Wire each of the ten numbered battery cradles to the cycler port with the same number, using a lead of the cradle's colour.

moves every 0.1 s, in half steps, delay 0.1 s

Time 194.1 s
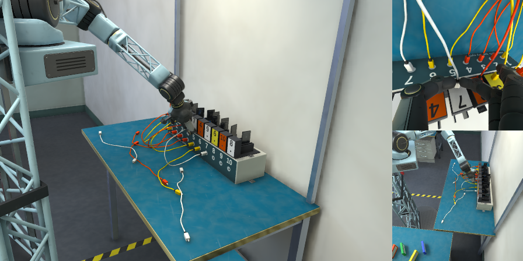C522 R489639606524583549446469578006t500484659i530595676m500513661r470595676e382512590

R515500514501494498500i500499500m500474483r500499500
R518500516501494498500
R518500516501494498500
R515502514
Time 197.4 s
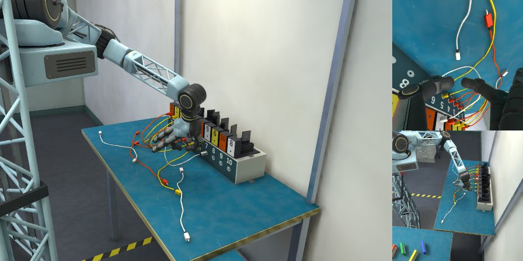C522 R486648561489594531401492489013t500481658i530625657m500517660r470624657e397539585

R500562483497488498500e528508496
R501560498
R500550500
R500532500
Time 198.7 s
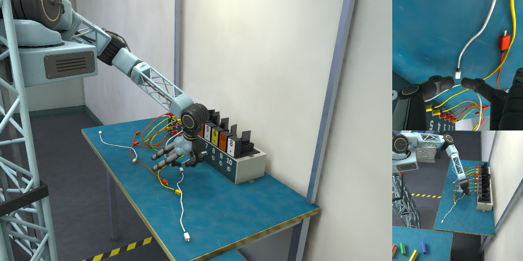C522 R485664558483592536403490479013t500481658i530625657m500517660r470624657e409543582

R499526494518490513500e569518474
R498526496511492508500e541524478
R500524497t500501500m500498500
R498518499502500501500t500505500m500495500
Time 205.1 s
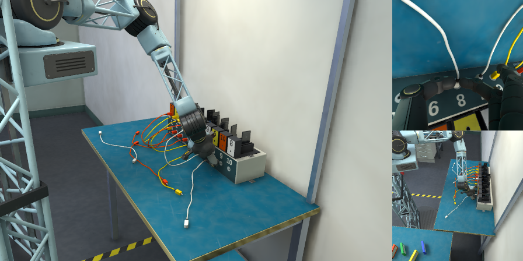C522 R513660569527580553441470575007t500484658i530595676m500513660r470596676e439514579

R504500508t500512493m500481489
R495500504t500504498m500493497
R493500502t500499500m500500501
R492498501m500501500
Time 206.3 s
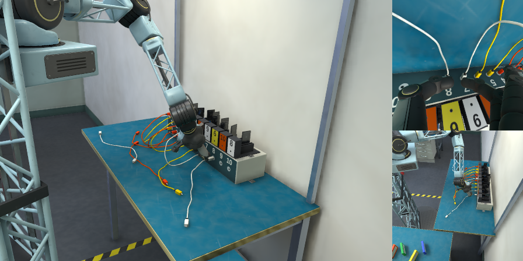C522 R499650567524582553437472572013t500481658i530612667m500517661r470610669e429505583

R396488542490488503500i500509492r500510492
R402486554492488501500e402458521
R406492562492490501500i500505496e400462517
R409494569492490501500i500505496
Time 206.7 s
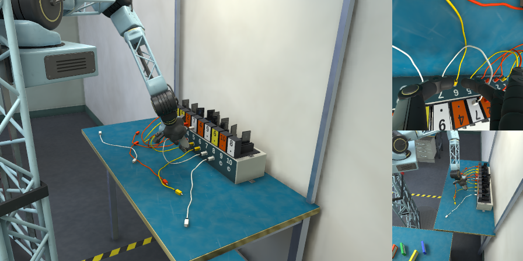C522 R478647576519585549432476569013t500481658i530620661m500517660r470623658e410497589

R413496573494492501500r500501499
R417496575494492501500
R417498578494492501500e423464500
R421496583494492501500e425466497
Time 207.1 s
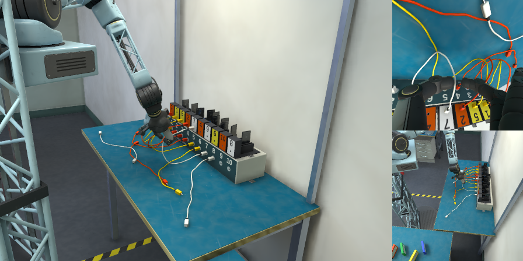C522 R460646590516587546428479566013t500481658i530623658m500517660r470624657e392489590

R421498583494494501500
R424500585496494499500
R425500587496494499500
R427502588496492499500
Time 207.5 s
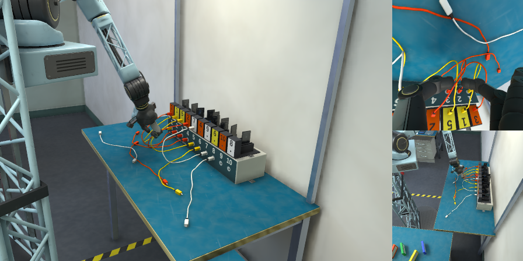C522 R444646607514589544425481563013t500481658i530623658m500517660r470625657e378483589

R430504587493492500500
R432506591493492500500
R437506595494490501500e494490498
R441512596493490500500e512498501
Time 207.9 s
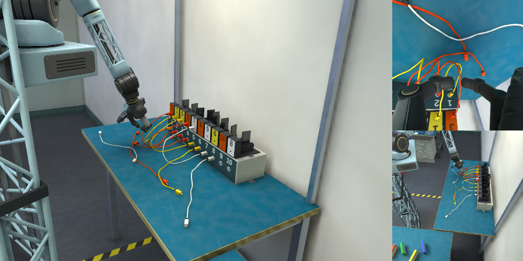C522 R429647626513591540421484560013t500481658i530623658m500517660r470625657e372479588

R451520599491488498500e541506505
R465522601491488498500
R480524587493488500500
R491522573494488501500
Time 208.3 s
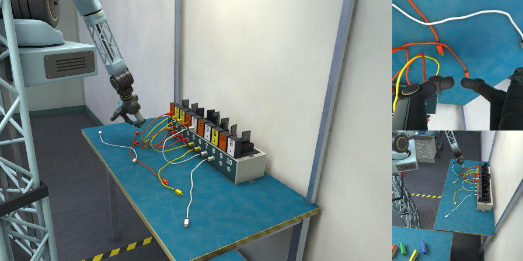C522 R418650646511593536416489554013t500481658i530623658m500517660r470625657e379479589

R496524562494490501500
R497528560494490501500
R499534559494490501500
R501534543497492500500
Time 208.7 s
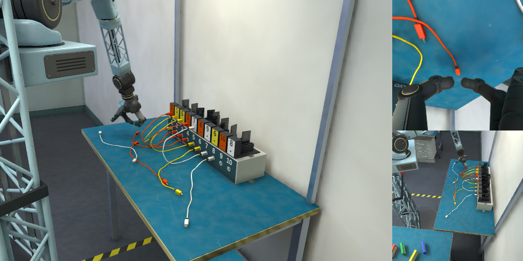C522 R417656660509594532413492548013t500481658i530623658m500517660r470625657e401485589

R500534520e540548497
R496524502
R498510499
hold
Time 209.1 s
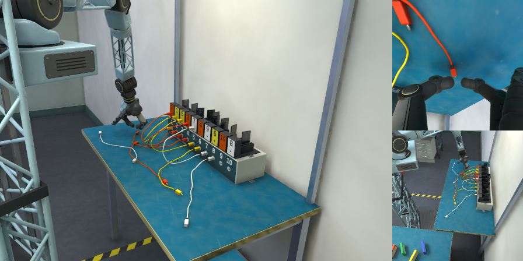C522 R417662666509595530411494545013t500481658i530623658m500517660r470625657e413495588

hold
R502504497506494499500
R504506491513488500500
R504508488516484499500e374502516
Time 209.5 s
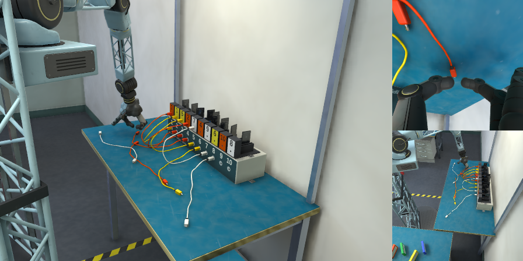C522 R417662666508594532411493544013t500481658i530623658m500517660r470625657e411495588

R504504491518482499500e367516511
R510506490520480500500e384534506
R512504491523478500500
R507514490520480500500
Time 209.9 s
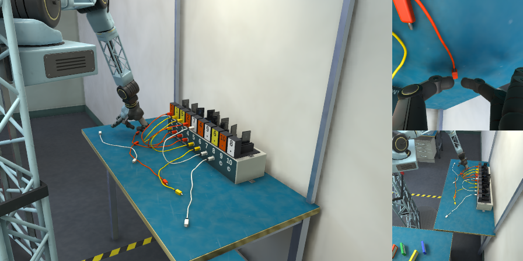C522 R418664664502590544406487531013t500481658i530623658m500517660r470625657e387497591

R505524494516486499500
R505532496510492500500
R501530498
R500520497t500504500m500497500
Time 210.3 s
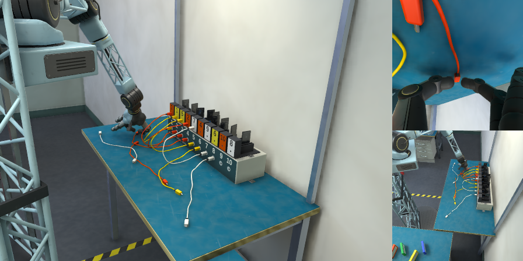C522 R419668662497584553403484519013t500481658i530623658m500517660r470625657e379507591

R500510497t500505500m500495500
R501504498
Rt500504500m500501500
Rt500501499i500501499m500496498r500499501
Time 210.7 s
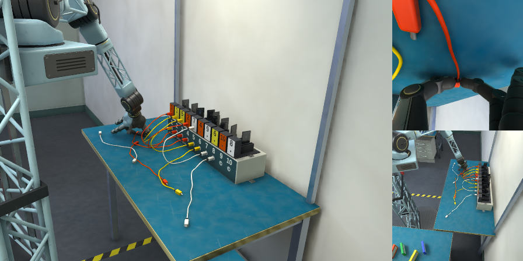C522 R419670662497584554403484518008t500484658i530623658m500515660r470625657e379510590

Rt500505496i500498502m500488493r500494505
Rt500509494i500494505m500481489r500493506
Ri500491507r500493506
Rt500511494i500491507m500481489r500492506
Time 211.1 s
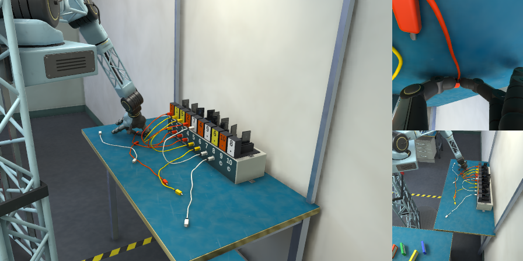C522 R419670662497584554403484518007t500484657i530619662m500514660r470619661e379510590

R500492500t500510495i500493505m500483491r500492506
R500476500t500509495m500484492r500492506
R502454501i500498501m500486492r500492505
R501436498t500508495m500487493r500492505
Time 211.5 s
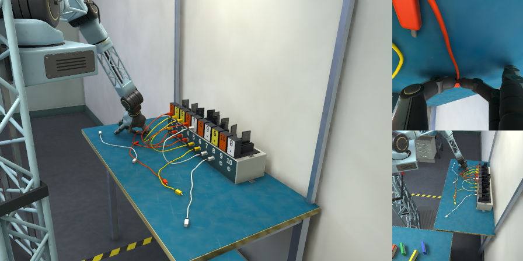C522 R419668662497584554403484519006t500484658i530607671m500513660r470611668e379505591

R498420493i500502499r500493504
R492412484500504500500m500488493r500493504
R479412464499508502500r500494503e456412489
R464424438500514503500e439420485
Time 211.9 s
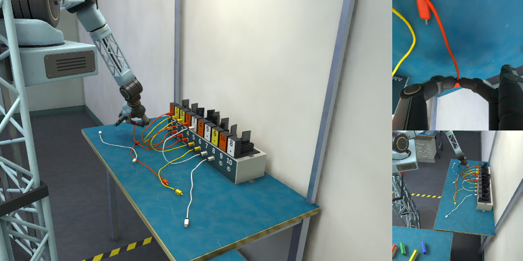C522 R419653661497584554403484519006t500484658i530605672m500513660r470603673e377493590

R457438418502518504500m500488494r500497501e430432480
R455446409502520504500r500496501e424436475
R467452403500520503500e429446475
R480456400502520504500r500497501e442454477
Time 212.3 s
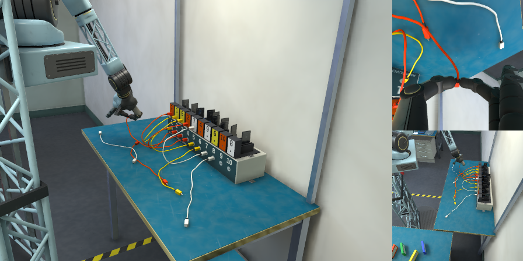C522 R411640646501583555406482530006t500484658i530607671m500513660r470598675e363478586

R502466394502520504500
R523474392502520504500
R542482397500518503500
R554490401502516501500
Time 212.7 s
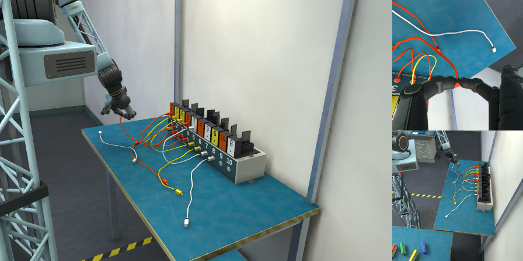C522 R411631622508582556413478544006t500484658i530607671m500513660r470595676e355470583

R564496408502516501500
R571500411502516501500e544522515
R577502417502514504500e551528518
R581504421502514504500e563530519
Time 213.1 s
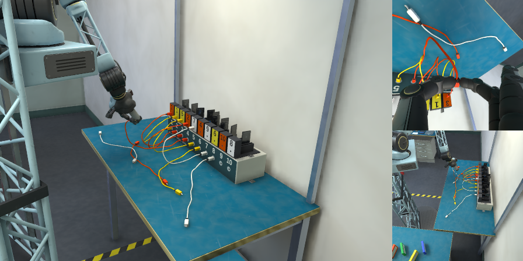C522 R423630606513582556418477552006t500484658i530607671m500513660r470595676e361472585

R588508429502516501500
R594512438502516501500
R598516449503518502500
R603520462503518502500e590540510
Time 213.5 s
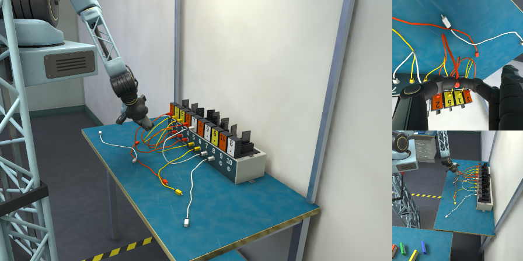C522 R441632591517581556424475560006t500484658i530607671m500513660r470595676e376479588

R605524476503518502500
R607528490502518501500
R606528499503518500500
R602530504503516500500
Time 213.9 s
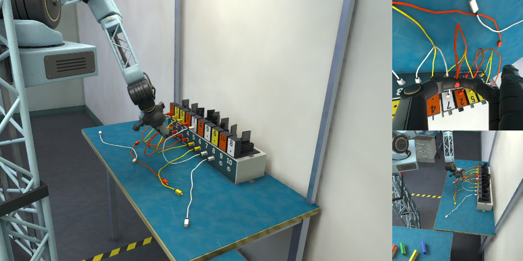C522 R462637586523580555433472569006t500484658i530607671m500513660r470595676e395486590

R591526505503514502500
R576524505502512501500e555526493
R558522506502508501500
R540518510501506498500
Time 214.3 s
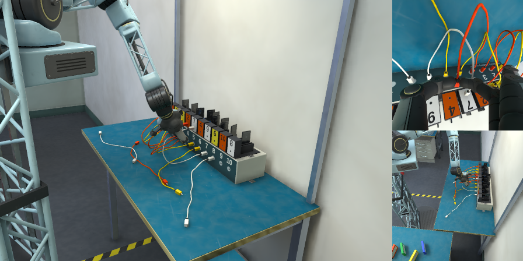C522 R483643586528580554441470575006t500484658i530607671m500513660r470595676e411493588

R525514506
R510506503
R502500501500500500500
Rm500489494
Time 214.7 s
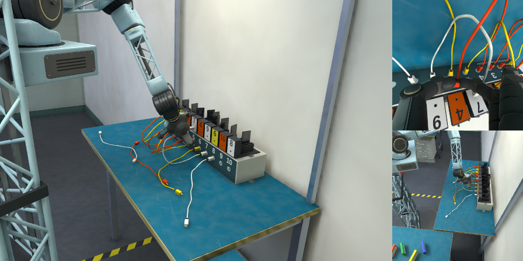C522 R487646588529579554443470576006t500484658i530607671m500513660r470595676e413495588

hold
R502496501
R509486504499500502500
R518476509499498502500
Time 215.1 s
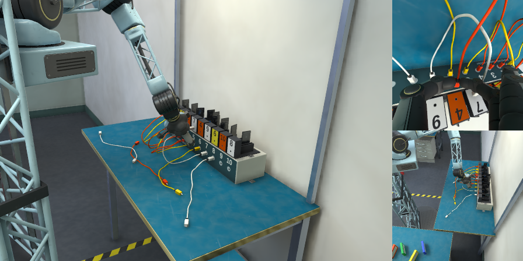C522 R487645588529579554443470576006t500484658i530607671m500513660r470595676e413494588

R526470512498498503500
R529472514498498503500
R528478516
R523490512
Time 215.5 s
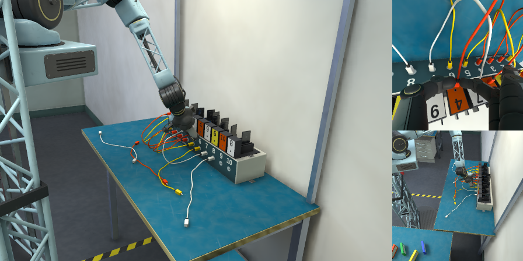C522 R493639591527581553442469576006t500484658i530607671m500513660r470595676e418487586

R516498509
R512500507
R511500506
R509500504
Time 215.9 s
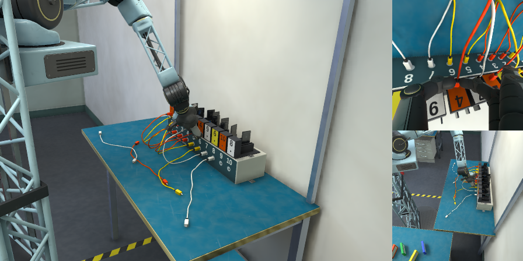C522 R496639593527581553442469576006t500484658i530607671m500513660r470595676e420487586

hold
hold
R505500504
R508500509t500512492i500502498m500483491r500502500e500504500
R513500512t500515489m500479487r500501500e503502500
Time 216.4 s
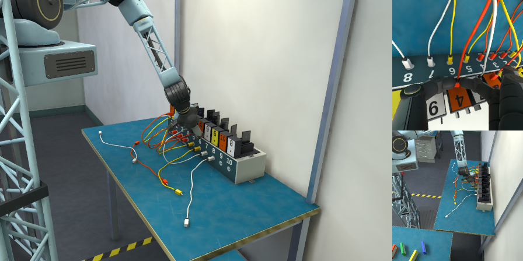C522 R497639593527581553442469576006t500484658i530607671m500514660r470595676e420487585

R515502514500498500500i500502499m500478487e506504499
R518502516500496500500t500516490m500476486r500499500
R519502514501494498500r500499500
R516500512t500515491i500503498m500475484
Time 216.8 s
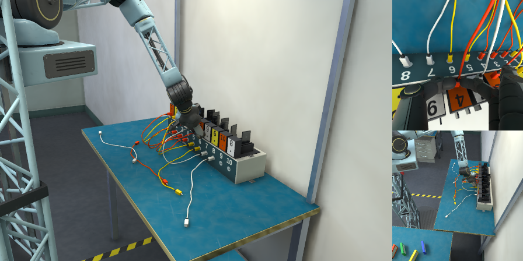C522 R498639594526581553440470574007t500485657i530606672m500514661r470595676e421488585

hold
hold
R505500506t500508496i500501499m500486493
R496500502t500500501i500501500m500499500
R493500500t500499500m500501500
